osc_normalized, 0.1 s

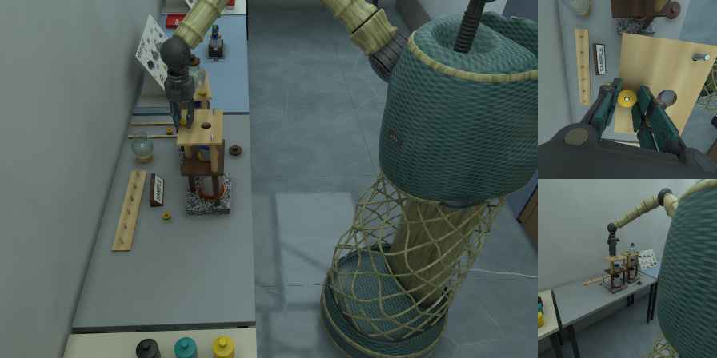R 721 -400 1097, 1 0 -100, -85 52 0, 28. Base. Camera 993 786 1972, -32 -65 -69, -91 42 2

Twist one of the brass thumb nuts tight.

[0.000, 0.000, 0.000, 0.006, 0.005, -0.004, 0.31, 0.000, 0.000, 0.000]
